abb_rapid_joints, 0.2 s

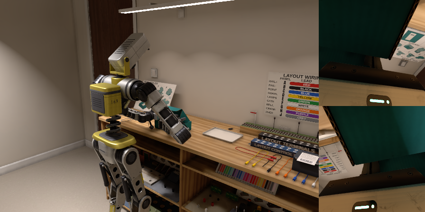R joints 20 40 -67 115 -55 -66 93, 474 -142 105, 100 -1 -5, 1 100 1, 2. L joints 38 28 -88 109 -48 -84 96, 471 66 103, 100 2 -6, -2 100 -1, 2. Torso joints 472. Base. Camera -823 -1177 647, 69 68 -26, 70 -71 -1
T_ROB_R: MoveAbsJ [20.0,39.5,-66.6,115.4,-54.7,-66.4,93.2], vmax, fine, tool0;
T_ROB_R: g_MoveTo 2.4;
T_ROB_L: MoveAbsJ [38.2,27.9,-88.5,109.2,-48.2,-84.1,96.4], vmax, fine, tool0;
T_ROB_L: g_MoveTo 2.4;
Set_torso [471.6];
Set_base [0.0,0.0,0.0];

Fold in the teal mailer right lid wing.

T_ROB_R: g_MoveTo 0.3;
T_ROB_L: MoveAbsJ [38.2,27.9,-88.4,109.4,-47.7,-84.2,96.1], vmax, fine, tool0;
T_ROB_L: g_MoveTo 0.0;
